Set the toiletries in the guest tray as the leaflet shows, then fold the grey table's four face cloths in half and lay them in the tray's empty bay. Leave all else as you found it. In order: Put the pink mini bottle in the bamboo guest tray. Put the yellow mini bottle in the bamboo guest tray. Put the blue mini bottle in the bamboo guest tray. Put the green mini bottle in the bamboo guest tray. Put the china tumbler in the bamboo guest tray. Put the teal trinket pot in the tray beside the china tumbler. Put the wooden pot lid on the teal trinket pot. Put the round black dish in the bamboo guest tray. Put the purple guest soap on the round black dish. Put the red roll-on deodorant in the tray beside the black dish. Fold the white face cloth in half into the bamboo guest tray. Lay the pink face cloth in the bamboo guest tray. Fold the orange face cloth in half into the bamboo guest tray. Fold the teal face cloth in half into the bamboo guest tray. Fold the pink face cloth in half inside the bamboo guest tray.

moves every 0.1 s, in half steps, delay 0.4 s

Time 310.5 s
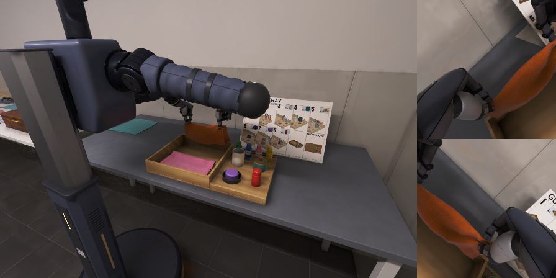C526 R511595481497600508521493597000t516537624i516556624m507545563r490543556l478542551e525534376 L470595500508600503441507420000t515461625i516445626m506455563r490457556l478458551e380565515

hold
hold
hold
hold
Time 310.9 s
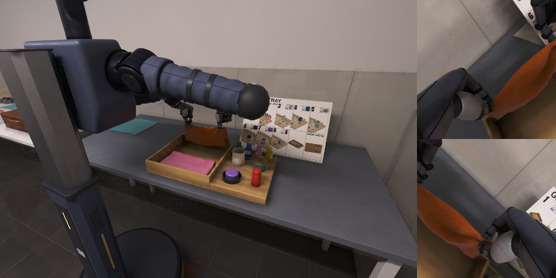C526 R511596481497600508521493597000t516537624i516556624m507545563r490543556l478542551e525534376 L470596499508600503441507420000t515461625i516445626m506455563r490457556l478458551e380565515

hold
hold
hold
R500498500 L500498500
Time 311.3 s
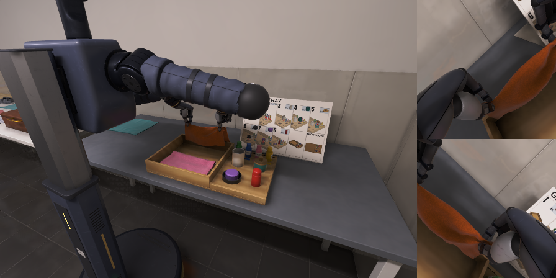C526 R511596481497600508521493597000t516537624i516556624m507545563r490543556l478542551e525534376 L470596499508600503441507420000t515461625i516445626m506455563r490457556l478458551e380565515

R500490500 L500490500
R498480498 L498480498
R497470495 L499468496502500498500
R497464495502500498500 L497462495
R495462493 L495462493e511480508
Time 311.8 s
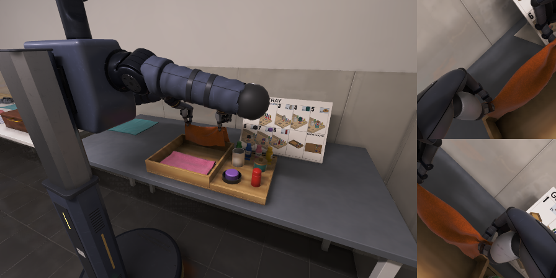C526 R511596481497600508521493597000t516537624i516556624m507545563r490543556l478542551e525534376 L470596500508600503441507420000t515461625i516445626m506455563r490457556l478458551e380565516

R496466489 L494466489502500500500
R491472484502500500500 L493474484
R490480478 L489482480502500498500
R490494478502500500500 L490494478
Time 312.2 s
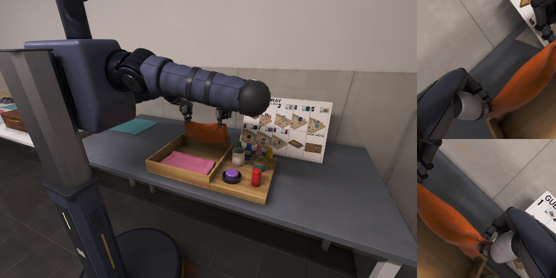C526 R511589480498600509521492597000t516537624i516556624m507545563r490543556l478542551e525530374 L469589499509600504441508420000t515461625i516445626m506455563r490457556l478458551e382562517

R491508482 L491506482
R494520491 L496520491500500502500
R498528498498500500500 L500528498
R501532504496500501500 L502532502498500502500
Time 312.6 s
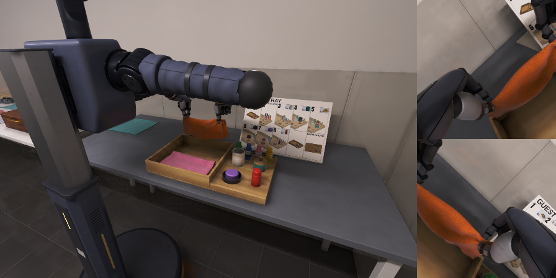C526 R509584476498599510521491597000t516537624i516556624m507545563r490543556l478542551e524523370 L468584495509599505441510420000t515461625i516445626m506455563r490457556l478458551e384561516

R503530505 L501530504496500501500
R503526507 L501526506
R501520504498500500500 L501520506
R499512504 L501512504
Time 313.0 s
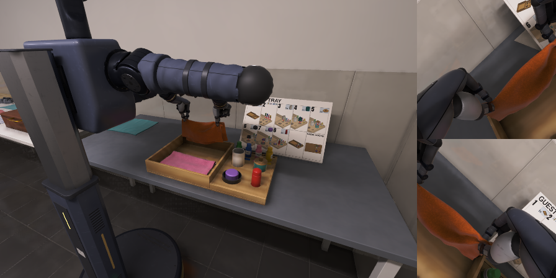C526 R508589475497600509521492597000t516537624i516556624m507545563r490543556l478542551e524525370 L467589493508600505441509420000t515461625i516445626m506455563r490457556l478458551e383564515

hold
hold
R500498500
hold
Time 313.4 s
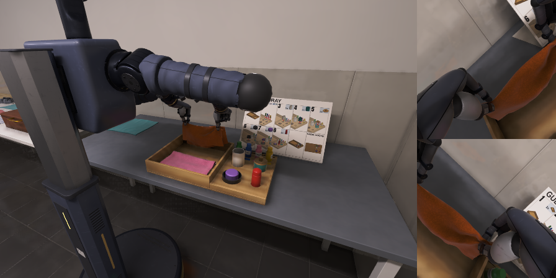C526 R509594476497600508521493597000t516537624i516556624m507545563r490543556l478542551e524529372 L467593495508600503441507420000t515461625i516445626m506455563r490457556l478458551e381565515

hold
hold
hold
hold
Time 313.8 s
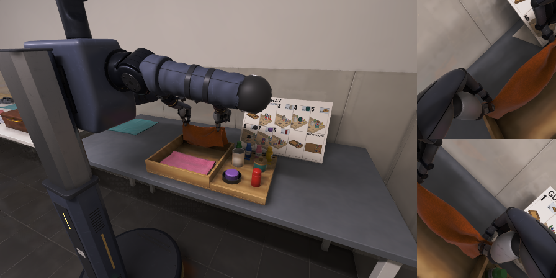C526 R509594476497600508521493597000t516537624i516556624m507545563r490543556l478542551e524529372 L467594495508600503441507420000t515461625i516445626m506455563r490457556l478458551e381565515

hold
hold
hold
hold
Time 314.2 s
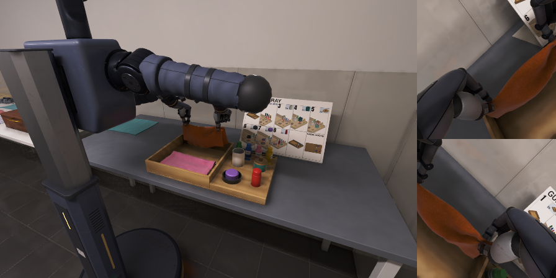C526 R509594476497600508521493597000t516537624i516556624m507545563r490543556l478542551e524529372 L467594495508600503441507420000t515461625i516445626m506455563r490457556l478458551e381565515

hold
hold
hold
hold
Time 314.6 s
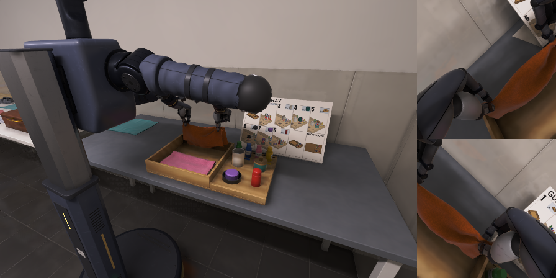C526 R509594476497600508521493597000t516537624i516556624m507545563r490543556l478542551e524529372 L467594495508600503441507420000t515461625i516445626m506455563r490457556l478458551e381565515

hold
hold
R500500500
R503504507 L503504507498500502500
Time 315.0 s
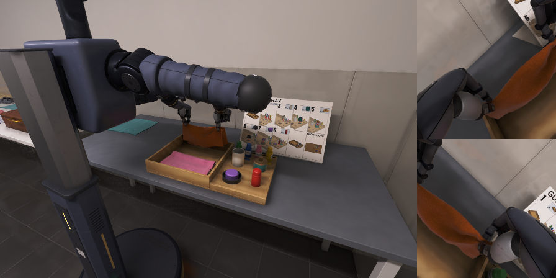C526 R509594476497600508521493597000t516537624i516556624m507545563r490542556l478542551e524529372 L467594495508600503441507420000t515461625i516445626m506455563r490457556l478458551e381565515

R506510513498500502500 L506510513
R509514520 L509516520496500501500
R510518522496500501500 L510518522496500501500
R509520518 L509518518e497496506
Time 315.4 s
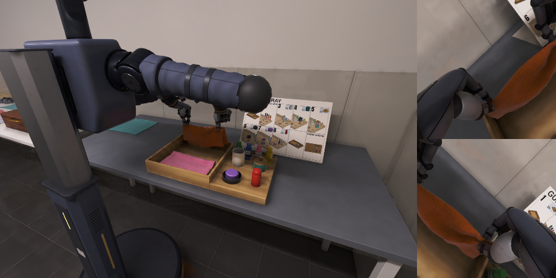C526 R509594476497600508521493597000t516537624i516556624m507545563r490543556l478542551e524529372 L468594495508600503441507420000t515461625i516445626m506455563r490457556l478458551e381565515

R506520513498500502500 L506518513498500500500
R503518507 L502520509
R502520502 L502522502
R497522495 L499522496
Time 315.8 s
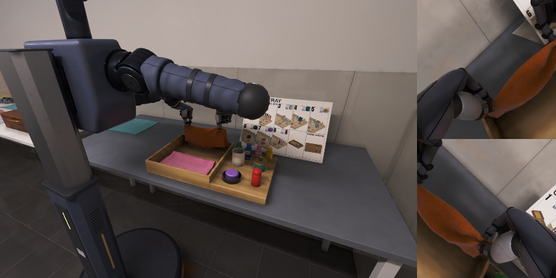C526 R511598480496600505522496598000t516537624i516556624m507545563r490543556l478542551e525536377 L470598499506600500441504420000t515461625i516445626m506455563r490457556l478458551e380565515

R496522491502500498500 L496522491502500498500
R494522487 L492522486
R493522484502500498500 L491522484
R489524482 L491524480502500500500
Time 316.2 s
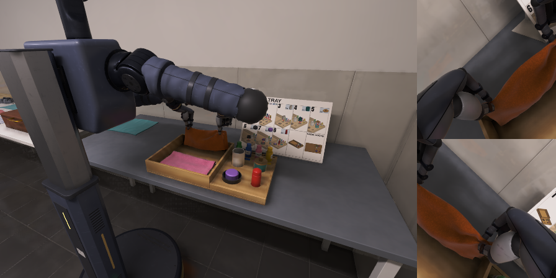C526 R511602481495600505522497598000t516537624i516556624m507545563r490543556l478542551e524538378 L470602500507600500441504420000t515461625i516445626m506455563r490457556l478458551e379567515

R490524478 L490524478
R488524475502500500500 L488524475502500498500
R489524474 L488524475
R488524475502500498500 L488524475
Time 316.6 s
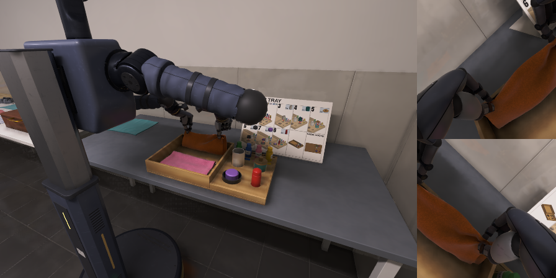C526 R509608477496600506522495598000t516537624i516556624m507545563r490542556l478542551e524538376 L468608496507600501441505420000t515461625i516445626m506455563r490457556l478458551e378570513

R488524475 L489524474502500500500e498510491
R488524475 L488524475
R488524475502500500500 L488524475
R488524475 L489524474500500498500
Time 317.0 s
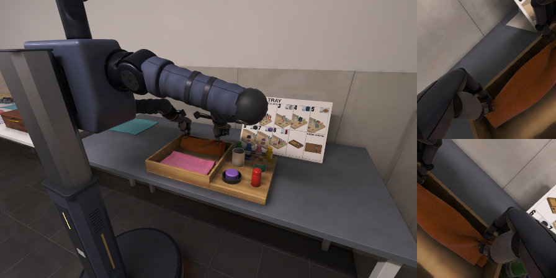C526 R508612473497600507521493597000t516537624i516556624m507545563r490543556l478542551e523537373 L466612491508600502441506420000t515461625i516445626m506455563r490457556l478458551e377573510

R486524475 L489524474
R488524475500500498500 L488524475502500498500
R490522476502500498500 L490522478
R491518480 L491518480502500500500
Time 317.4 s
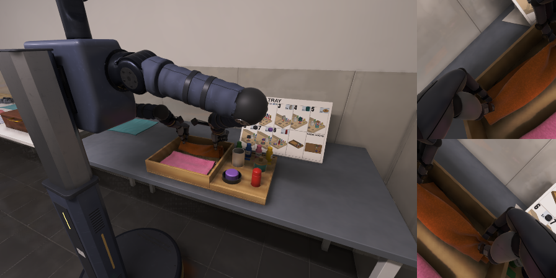C526 R505618467497600509522492597000t516537624i516556624m507545563r490543556l478542551e522536370 L464618485508600503441508420000t515461625i516445626m506455563r490457556l478458551e376576508

R493514484 L493512484
R494510489502500498500 L494510489502500498500
R496508491 L496510491
R497506493 L497506493
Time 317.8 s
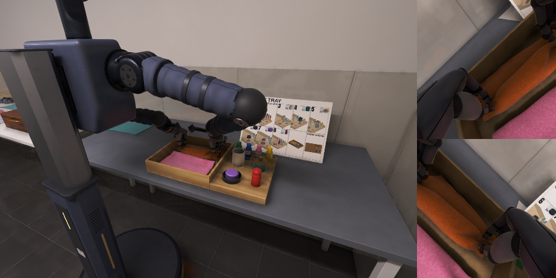C526 R503622462498600510522491597000t516537624i516556624m507545563r490543556l478542551e521536368 L462622481509600505441509420000t515461625i516445626m506455563r490457556l478458551e375579505

hold
hold
hold
R503494507 L503494507e504490509
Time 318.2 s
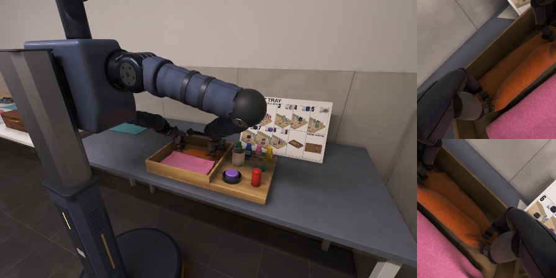C526 R502624460498599511521490597000t516537624i516556624m507545563r490543556l478542551e521536367 L461624479509599506441510420000t515461625i516445626m506455563r490457556l478458551e375580503

R506486513 L506486513
R507480518498500502500 L507480518498500502500
R509478520 L508478522
R510472522 L510472524
R511466526498500500500 L511466526
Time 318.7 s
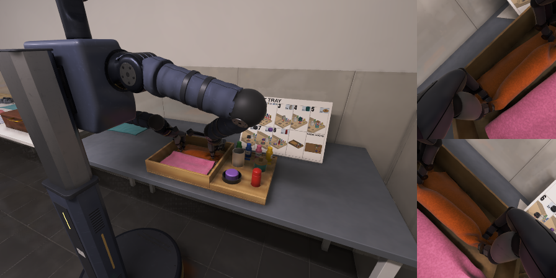C526 R502623461498599511522490597000t516537624i516556624m507545563r490543556l478542551e521536368 L461623480509599506441510420000t515461625i516445626m506455563r490457556l478458551e375579504

R515458531 L515458531498500500500
R514454535 L516454533
R516450535 L516452535e512472523
R516450535500500502500 L516450535500500502500
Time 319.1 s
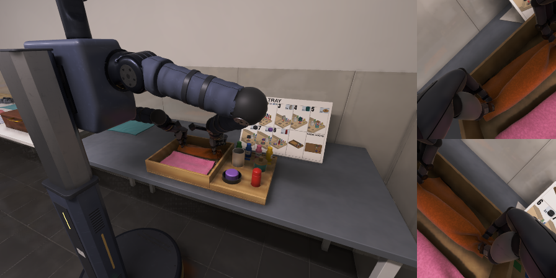C526 R504618466498600509522491597000t516537624i516556624m507545563r490543556l478542551e522535369 L463618484509600505441509420000t515461625i516445626m506455563r490457556l478458551e376576507

R514450533 L514448535
R515448531498500500500 L515448531
R511444526498500500500 L511446526498500500500
R508442522 L510442522
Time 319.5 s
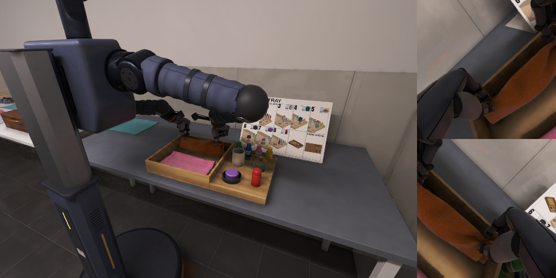C526 R508607474497600508522492597000t516537624i516556624m507545563r490543556l478542551e523534372 L467607493508600504441508420000t515461625i516445626m506455563r490457556l478458551e378571512

R509440520 L507440518498500502500e515468517
R509442520498500502500e508490514 L509442518
R512450525 L512450525498500502500
R516460533496500501500 L514460533496500501500
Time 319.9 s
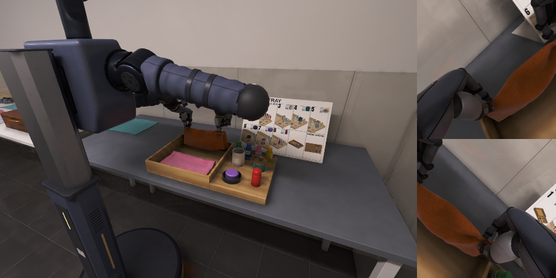C526 R510597479497600508522493597000t516537624i516556624m507545563r490543556l478542551e524534375 L469597498508600503441507420000t515461625i516445626m506455563r490457556l478458551e380566515

R519478542493500503500 L517478542496500501500
R520494546 L520494546496500501500
R519510542496500501500 L518510544495500503500
R514520533496500501500 L516518535496500501500
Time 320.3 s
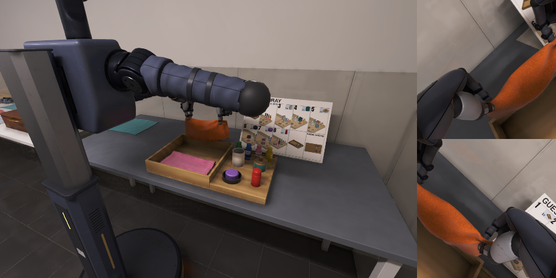C526 R513585484496600506522495597000t516537624i516556624m507545563r490543556l478542551e526534379 L471585503507600501441505420000t515461625i516445626m506455563r490457556l478458551e383559518

R507528520 L509530518
R501534506 L501536504
R498538498 L498540498
R498538498 L498538498e492510497
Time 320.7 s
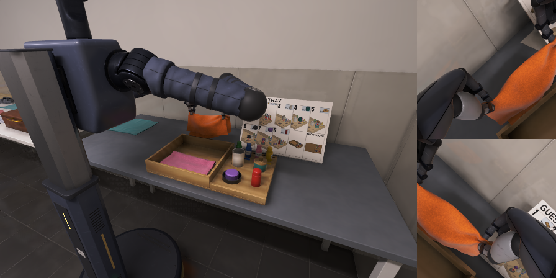C526 R517585493494600502522499598000t516537624i516556624m507545563r490543556l478542551e526541389 L475585512505600497441501420000t515461625i516445626m506455563r490457556l478458551e384558519

R500534498 L498532498
R500524500 L498522500
R498512500 L500512500
L500504500
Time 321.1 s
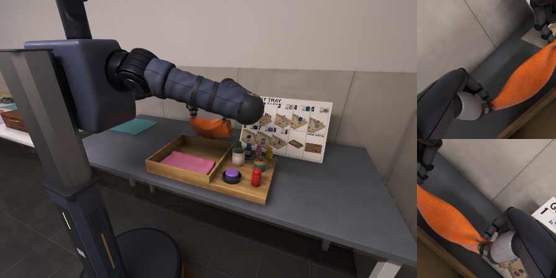C526 R517594494494600501522500598000t516537624i516556624m507545563r490543556l478542551e526544390 L476594513505600497441500420000t515461625i516445626m506455563r490457556l478458551e382561518

hold
hold
hold
hold
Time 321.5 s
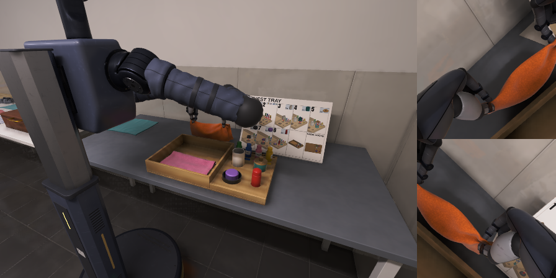C526 R517597494494600502522500598000t516537624i516556624m507545563r490543556l478542551e525545390 L476597513505600497441500420000t515461625i516445626m506455563r490457556l478458551e381562517

hold
hold
hold
hold
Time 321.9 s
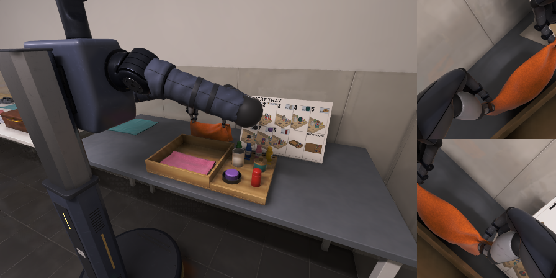C526 R517597494494600502522500598000t516537624i516556624m507545563r490543556l478542551e525545390 L476597513505600497441501420000t515461625i516445626m506455563r490457556l478458551e381562517

hold
hold
hold
hold
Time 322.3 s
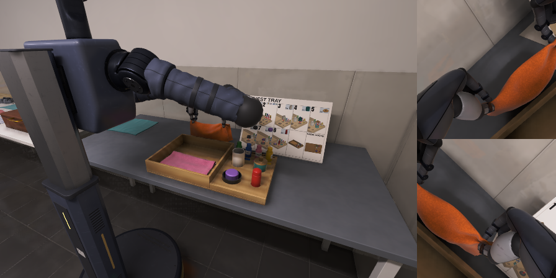C526 R517597494494600502522500598000t516537624i516556624m507545563r490543556l478542551e525545390 L476597513505600497441501420000t515461625i516445626m506455563r490457556l478458551e381562517

hold
hold
hold
hold
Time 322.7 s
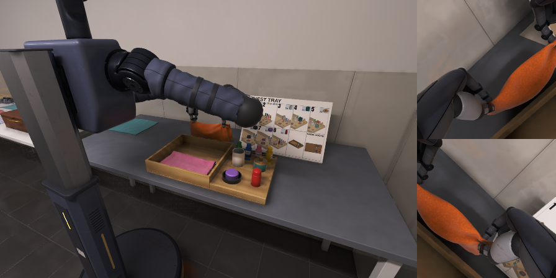C526 R517597494494600502522500598000t516537624i516556624m507545563r490543556l478542551e525545390 L476597513505600497441501420000t515461625i516445626m506455563r490457556l478458551e381562517

hold
hold
hold
hold
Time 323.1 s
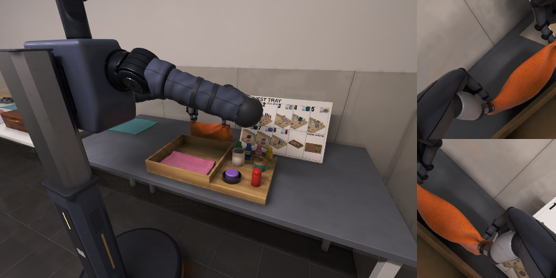C526 R517597494494600502522500598000t516537624i516556624m507545563r490543556l478542551e525545390 L476597513505600497441501420000t515461625i516445626m506455563r490457556l478458551e381562517

hold
R499508496 L498508498
R497518493502500498500 L495516493502500498500
R494524489504500499500 L494524489504500499500
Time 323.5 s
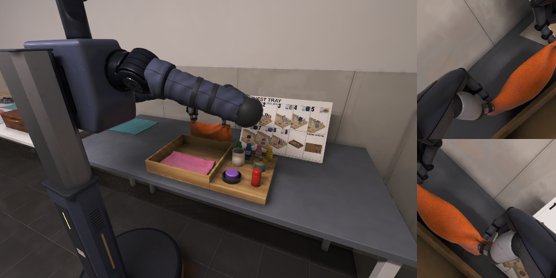C526 R517597494494600502522500598000t516537624i516556624m507545563r490543556l478542551e525545390 L476597513505600497441501420000t515461625i516445626m506455563r490457556l478458551e381562517

R492526486507500497500 L493526484506500499500
R491526480507500497500 L491528480507500497500
R488528475507500497500 L488528475507500497500
R487526473 L487528473505500497500
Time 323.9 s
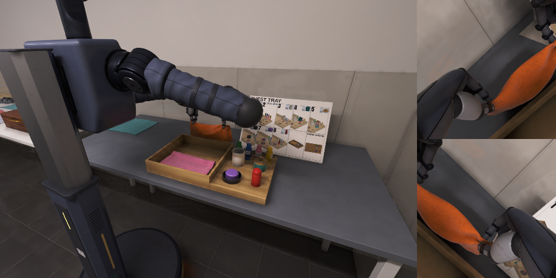C526 R517599493495600503522498598000t516537624i516556624m507545563r490543556l478542551e525546388 L476599512506600498441502420000t515461625i516445626m506455563r490457556l478458551e380564516

R487526473504500499500 L487526473505500497500
R487524471507500497500 L487524471505500497500
R485524469 L485524471504500499500
R485522469504498499500 L485524469504500499500e496512491
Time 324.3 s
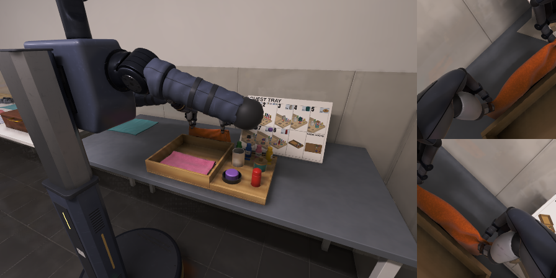C526 R515605489497600507522494597000t516537624i516556624m507545563r490543556l478542551e524545383 L474605508508600502441506420000t515461625i516445626m506455563r490457556l478458551e379568514

R485522469504500499500 L485522469504500499500
R485522469504500499500 L485522471504500499500
R485522469502500498500 L485522469504500499500
R487522471502500498500 L487520469
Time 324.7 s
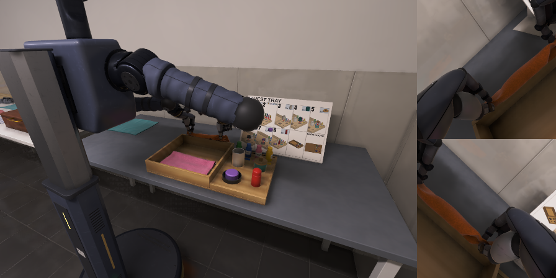C526 R512610483498599511522490597000t516537624i516556624m507545563r490543556l478542551e523543377 L471610502509599505441510420000t515461625i516445626m506455563r490457556l478458551e377571512

R487520471 L487518471
R487518471 L487518473
R487518471 L487518471
R487518473 L487518471
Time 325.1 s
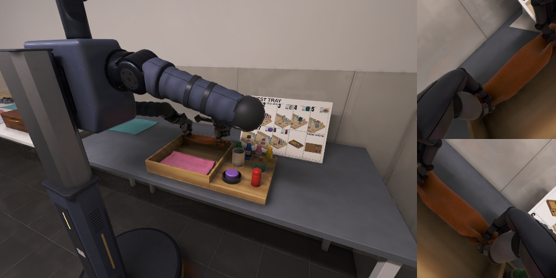C526 R509615476499599513521487597000t516538624i516556624m507545563r490543556l478542551e522541373 L468615495510599509441513420000t515461625i516445626m506455563r490457556l478458551e376575509

R487516473 L487516471e498508491
R488514475 L489514474
R488512477 L490512478
R489508480 L489510480
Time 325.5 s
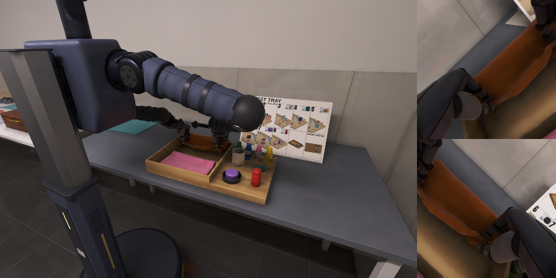C526 R506619470499599514521487597000t516538624i516556624m507545563r490543556l478542551e521540369 L465619489510599509441513420000t515461625i516445626m506455563r490457556l478458551e375578506

R491506480 L491506480
R491506480 L491506480
R489506480 L491506480
R491506482 L491506482
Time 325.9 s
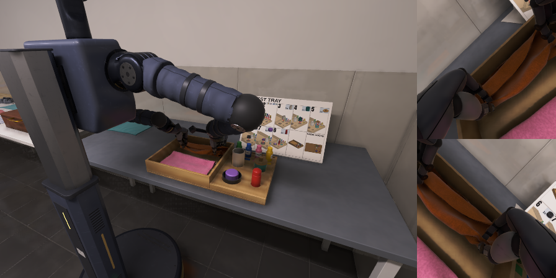C526 R504622465500599514521487597000t516538624i516556624m507545563r490543556l478542551e520539367 L463622484510599509441513420000t515461625i516445626m506455563r490457556l478458551e374580504

R493506484 L493504484
L496504491
hold
R500500500
